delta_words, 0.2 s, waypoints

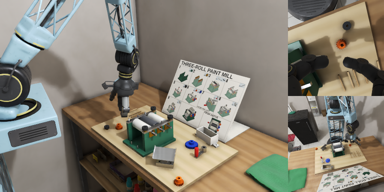R -140 609 1197, -17 98 1, -26 -5 97, 28, tips 0 -27 158, 30 124 157, 0 24 160, -30 124 158. Base. Camera 720, -2 41 91, 100 6 0

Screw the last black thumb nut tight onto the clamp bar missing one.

R left 37 down 17 away 7 tipnear 1 ccw 21 tipleft 3 close 1t500500500i500500500m500500500r500501499 B500500500
